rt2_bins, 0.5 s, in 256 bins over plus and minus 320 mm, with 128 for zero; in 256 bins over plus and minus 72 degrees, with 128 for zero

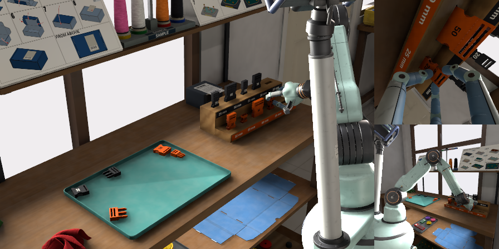R 457 -397 81, 87 -10 -49, 49 2 87, 27, tips 0 -17 143, 22 8 145, -22 9 146. Base. Camera -492 1137 879, 61 -65 -46, -73 -68 -1

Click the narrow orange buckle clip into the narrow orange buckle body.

0 128 128 126 128 128 128 233 128 128 128 128 128 128 128 128 128 128 128 128
